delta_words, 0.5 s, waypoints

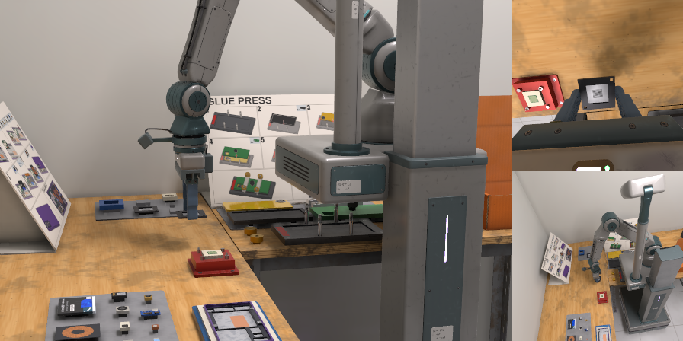R -133 378 1586, 0 100 1, -20 -1 98, 55. Base. Camera 460, 0 18 98, 100 0 0

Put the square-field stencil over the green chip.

R right 42 down 17 near 110 tipaway 0 close 5 B500500500
